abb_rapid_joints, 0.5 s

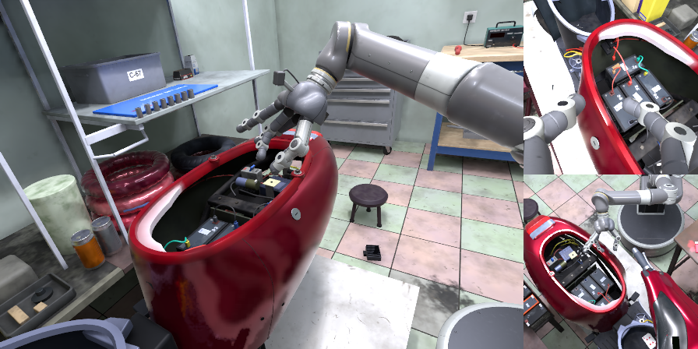R joints -10 56 -100 82 62 119 -33, 683 -319 407, 71 10 -70, 19 -98 4, 47, tips 0 -45 176, 30 123 158, 0 25 178, -30 123 158. Torso joints 484. Camera 805 243 666, -16 -87 -47, -97 23 -11
MoveAbsJ [-10.1,56.1,-99.6,81.9,62.5,118.9,-32.7], vmax, fine, tool0;
g_MoveTo 47.1;
Set_thumb [0.0,-45.2,176.4];
Set_index [30.3,123.4,158.3];
Set_middle [0.0,25.2,178.2];
Set_ring [-30.3,123.4,158.3];
Set_torso [483.7];

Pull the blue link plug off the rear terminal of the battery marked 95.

MoveAbsJ [8.5,65.0,-97.0,56.6,65.8,116.5,-19.4], vmax, fine, tool0;
g_MoveTo 21.2;
Set_thumb [0.0,-24.6,175.0];
Set_index [30.3,123.7,157.7];
Set_middle [0.0,16.0,176.2];
Set_ring [-30.3,123.7,157.7];
